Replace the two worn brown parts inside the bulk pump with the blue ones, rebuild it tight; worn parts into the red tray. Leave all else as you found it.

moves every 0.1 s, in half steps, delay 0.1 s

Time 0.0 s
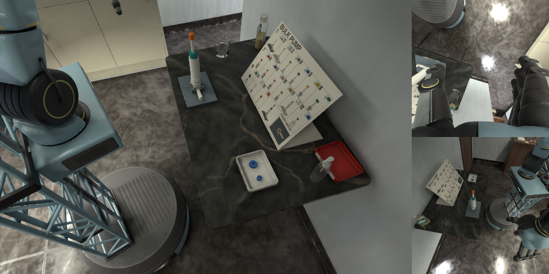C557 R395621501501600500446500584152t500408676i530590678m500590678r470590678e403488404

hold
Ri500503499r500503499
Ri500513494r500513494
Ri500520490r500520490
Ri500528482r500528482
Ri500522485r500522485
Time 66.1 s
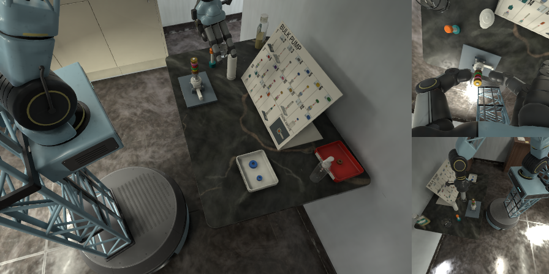C557 R493646456500600501536501407033t500470658i530625657m500527660r470623659e433494401

R466506481499588502500
R466506481497590500500
R465506483497590500500
R466508484500584500500
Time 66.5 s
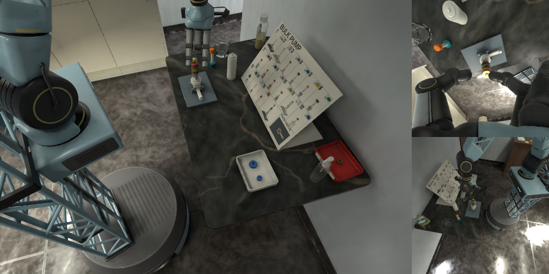C557 R486648452500600500469500405033t500470658i530625657m500527660r470623659e424492404

R472512484500574500500
R478514486499564502500
R484520491499546502500e479508527
R491524495500526500500e482512532
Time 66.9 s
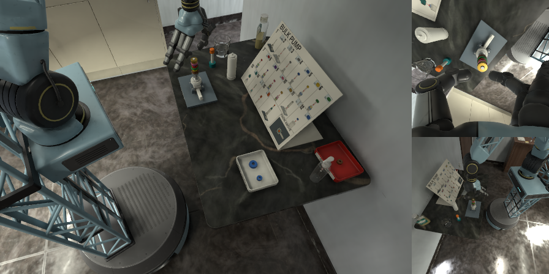C557 R480651449500600500424500435033t500470658i530625657m500527660r470623659e418492408

R496518499
R500506500500502500500
hold
hold
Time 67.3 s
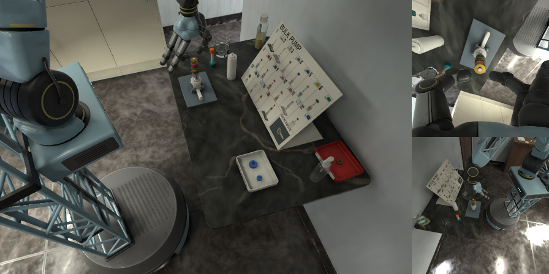C557 R479654449500600500419500441033t500470658i530625657m500527660r470623659e417494410

hold
hold
hold
R498516499e497510519
R497534500e495520536
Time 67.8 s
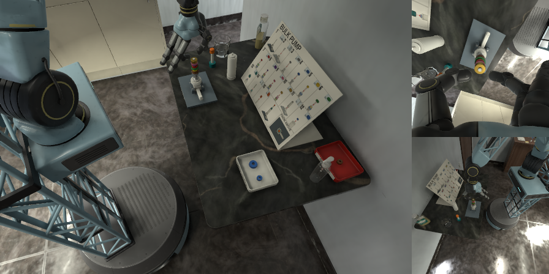C557 R479655448500600500419500441033t500470658i530625657m500527660r470623659e417494412

R499540502e496524541
R502534501e498522536
R501518498e499514520
Re498504506
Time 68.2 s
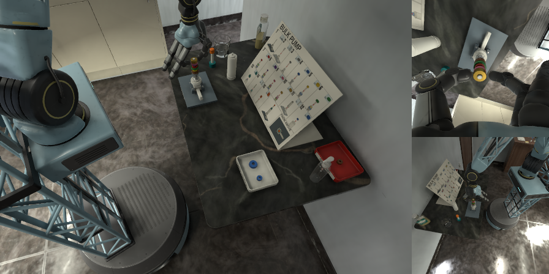C557 R479662449500600500419500441033t500470658i530625657m500527660r470623659e417499419

hold
Rt500502500m500498500r500502498
Rt500506500m500495500
R500500500
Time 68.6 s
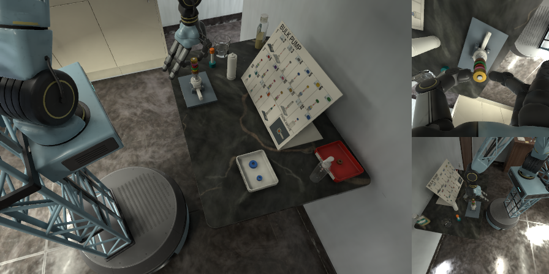C557 R479662449500600500419500441030t500472658i530625657m500525660r470622659e416499419

Rm500495500
Rt500498500m500495500
Rm500495500
Rt500499499m500499500
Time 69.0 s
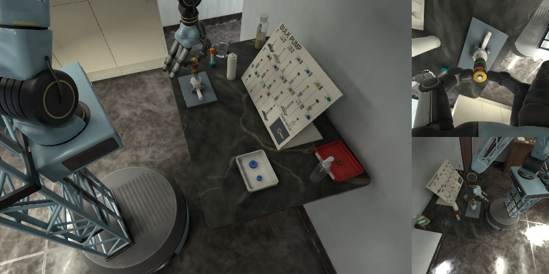C557 R479662449500600500419500441024t500474658i530625657m500520660r470622660e416499419

Rt500506497i500498502m500492496r500501499
Rt500511495i500494505m500484491r500497502
Rt500514493i500491508m500479487r500494505
Ri500492507m500480488r500492506
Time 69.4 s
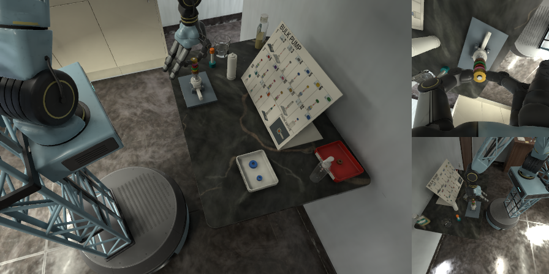C557 R479662449500600500419500441019t500476657i530620661m500519659r470616664e416499419

Rt500514493i500492506m500479488r500494504
Rt500514494i500492506r500496503
Ri500494504r500499501
Ri500498501m500478488
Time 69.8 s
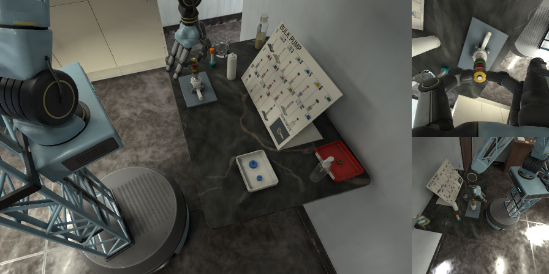C557 R479662449500600500419500441019t500477657i530609670m500519659r470608671e416499419

R500500500500492500500
R501500498500456500500
R501500498500418500500
R501500498501400498500
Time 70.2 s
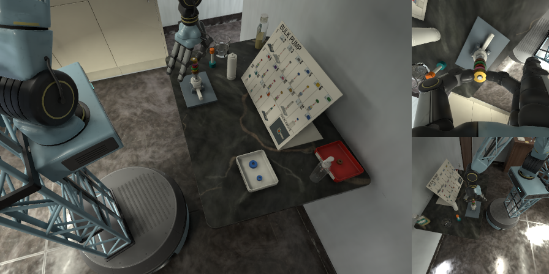C557 R479662449500600500443500418019t500477657i530603673m500519659r470609670e420498417

R501498498501396498500
R501498498500396500500
R501500498500398500500e540492466
R501500498501398498500
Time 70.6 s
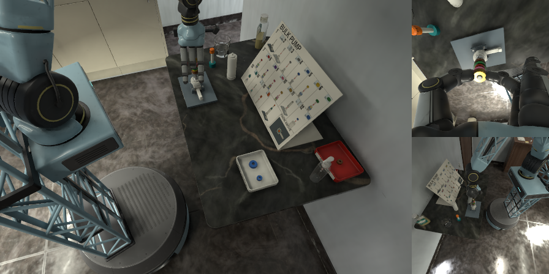C557 R479662449500600500518500402019t500477658i530603673m500519659r470609670e427496410

R501500498500398500500
R501498498500398500500
R501500498500398500500
R501500498502398501500
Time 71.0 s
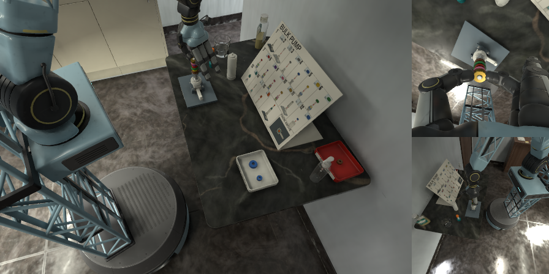C557 R479661449501600500583499444019t500477658i530603673m500518659r470609670e434495404

R501500498502398501500
R501500498500398500500
R501500498500398500500e539504467
R500500500499398502500
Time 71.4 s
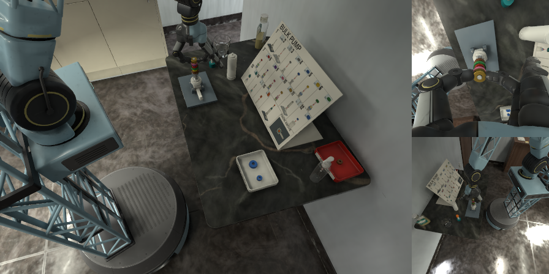C557 R479661450501600500598499520019t500477658i530603673m500518659r470609670e442496397

R501500498499398502500
R500500500500398500500
R500500500502396501500
R501500498500396503500
